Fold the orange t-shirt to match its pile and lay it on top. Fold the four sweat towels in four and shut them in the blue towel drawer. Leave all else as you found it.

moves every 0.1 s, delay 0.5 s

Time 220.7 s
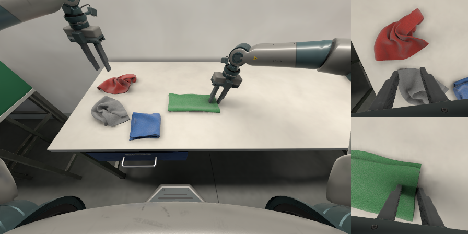C552 R554623370486599500599514500032e627536317 L409582387500600501599500483051e370523311 E500552

R496503498500500503494
R495503498
R496503498500500502492
R496503498500500502492
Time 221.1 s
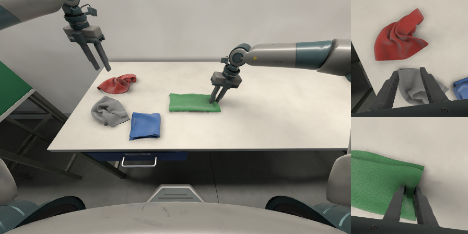C552 R553623370484599500599516500021e628537317 L409582387500600501599500483051e370523311 E500552

R496503498500500502495
R497503498500500501495
R498503498499500501495
hold
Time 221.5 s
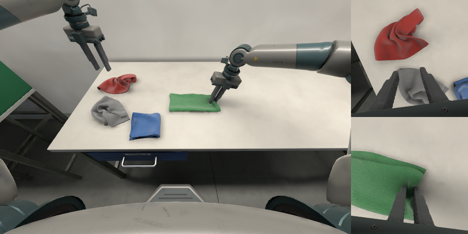C552 R552623370481598500598519500011e628538316 L409581387500600501599500483051e370523311 E500552

hold
hold
R498498499500500498500
R496493499500500495500
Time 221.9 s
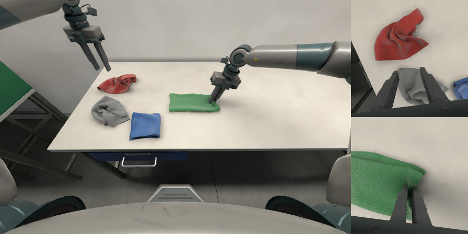C552 R551623370479598501598521500010e628538316 L409581387500600501599500483051e370523311 E500552

R493487500500500492500e481483512
R490480500500500490500
R486475500500500489500
R482471500500500487500
R478471499500500486500
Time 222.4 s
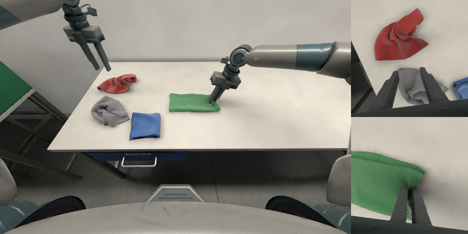C552 R551622370479598500598521500009e628538317 L409581387500600501599500483051e370523311 E500552

R475473499500500486500
R472475499500500486500
R471477499500500486500
R469480500500499486500e442477519
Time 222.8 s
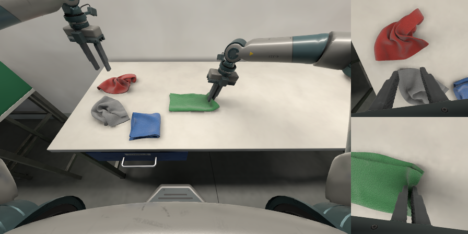C552 R547617370490599500599510500008e620530321 L409581387500600501599500483051e370523310 E500552

R467483499500499486500
R466486500500500486500
R465489500501500486500
R464493500501500486500
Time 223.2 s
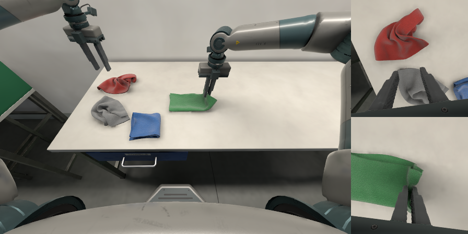C552 R540609370504600500600496500008e605522327 L409581387500600501599500483051e370523310 E500552

R464496499501500486500
R464499499501500486500
R465502499501500487500
R466506499500500486500
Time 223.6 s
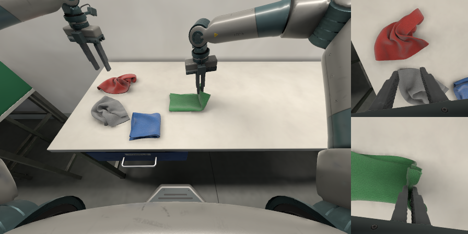C552 R529603371519598500598481500008e587516332 L409582387500600501599500483051e370523310 E500552

R467510499500500486500
R469514499500499486500
R471516500501499486500
R475519500501499486500
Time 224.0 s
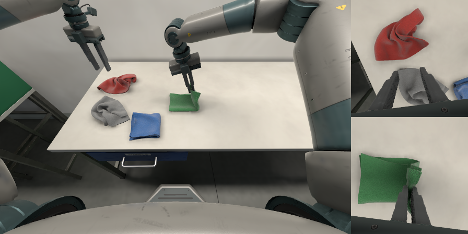C552 R518602371534594500594466500008e567516335 L409582386500600501599500483051e370523310 E500552

R477520500501500486500
R481521499501500487500
R484520499501500488500
R489518498501499490500
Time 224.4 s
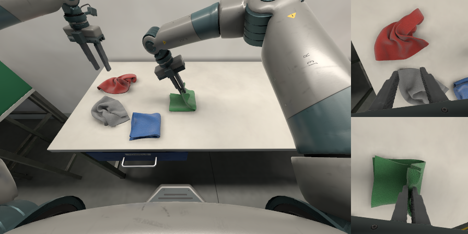C552 R508606371548588500588452500008e547521337 L409582386500600501599500483051e370523310 E500552

R493515499500499492500
R496510499
hold
hold
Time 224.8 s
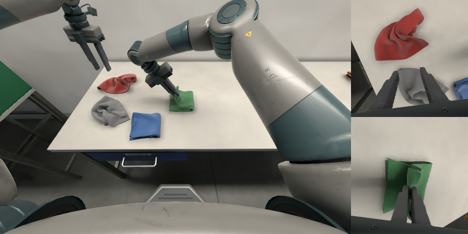C552 R501612371560580500580440500008e530530335 L409582386500600501599500483051e370523310 E500552

R501500499501500500500
hold
hold
R501499499500500500500
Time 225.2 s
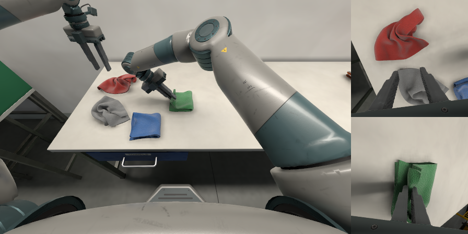C552 R498617371567574500574433501008e523535334 L410582386500600501599500483051e371523310 E500552

R501499499500500500514
hold
hold
hold
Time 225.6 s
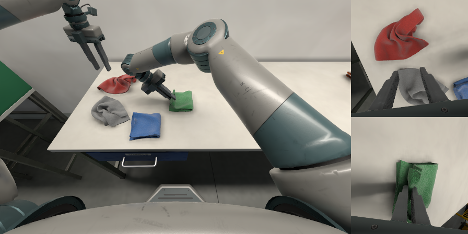C552 R498617371567574501574433500008e523535334 L409582386500600501599500483051e370523310 E500552

hold
hold
hold
hold
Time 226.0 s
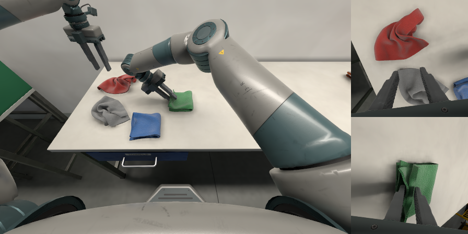C552 R498617371567574501574433500022e523535334 L409582386500600501599500483051e370523310 E500552

R502499498e496500499
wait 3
R501499499
hold
hold
R499498499500500502500
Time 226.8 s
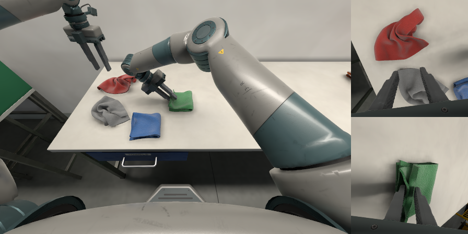C552 R498617371567574501574433500022e523534334 L409582386500600501599500483051e370523310 E500552

R498498499500500504500
R495498499500500506500
R493498499500500508500
R492498499500500510500
R491497499500500512500
R490497499500500513500
R489497499500500513500
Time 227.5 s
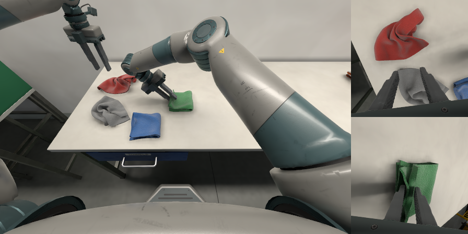C552 R497617371565576501576435500022e524533334 L409582386500600501599500483051e370523310 E500552

R488498499500500513500
R488499499500500513500
R489500499500500513500
R489500499500500513500
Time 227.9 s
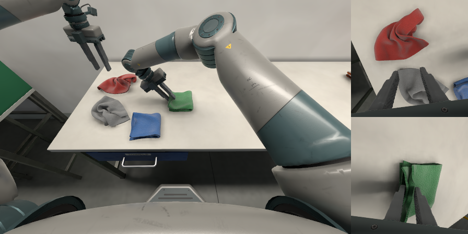C552 R495617371557582501582443500022e529531335 L409582386501600501599500483051e370523310 E500552

R489500499500500513500
R488500499500500512500
R488500499500500512500
R488500499500500512500
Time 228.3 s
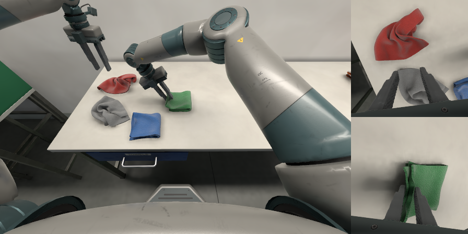C552 R491616371545589501589455500022e534529336 L409582386501600501599500483051e370523310 E500552

R490498499499500511500
R492494499499501509500
R493486499
R494477499500500503500
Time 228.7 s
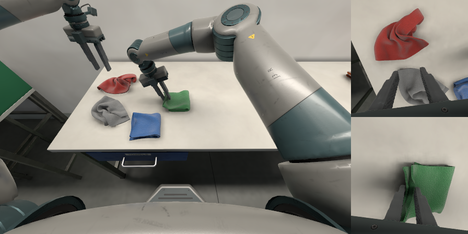C552 R487617371533594501594467500022e540529338 L409582386500600501599500483051e370523310 E500552

R494469499
R496465499
R497466499e495483494
R498471499
